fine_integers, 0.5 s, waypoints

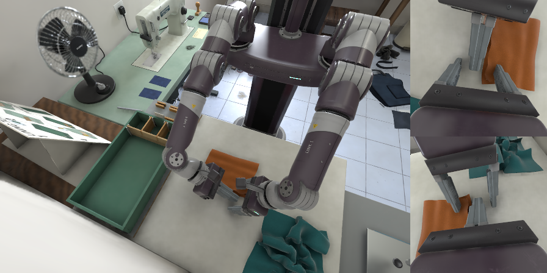R 625 0 32, 2 81 -59, 100 -1 2, 0. L 616 14 22, 0 -53 -85, -100 1 -1, 74. Base. Camera 814 15 657, -49 -25 -84, -39 92 -4
62515,-49,3191,-16596,-16642,-8686,0,61560,1374,2193,18918,-19254,5510,7424,0,0,0

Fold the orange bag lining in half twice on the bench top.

62077,258,2122,-16605,-16629,-8687,41,61455,1327,1735,18930,-19286,5510,7441,-3,-2,0
